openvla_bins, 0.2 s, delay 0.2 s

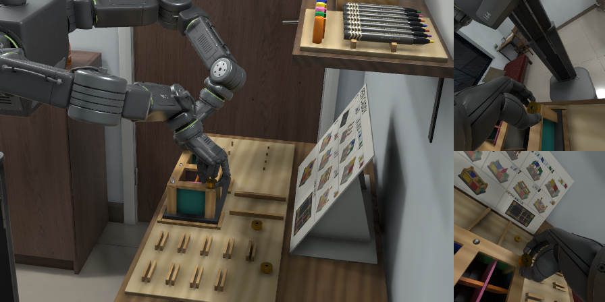R -34 67 1557, -4 89 45, 92 20 -33, 22, tips 10 21 104, 20 56 105, 5 56 105, -8 36 47, -19 35 42. L -96 -19 1727, -4 90 44, 89 -17 42, 22, tips 15 -22 104, 20 -57 106, 5 -56 105, -9 -36 47, -18 -35 43. Base. Camera 868, 4 -90 -44

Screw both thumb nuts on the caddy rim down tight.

127 128 128 130 54 93 95 128 126 128 128 130 128 128 129 128 128 128 128 128 128 128 128 129 128 128 88 109 98 127 129 128 128 126 128 128 125 128 128 129 132 128 128 130 128 128 128
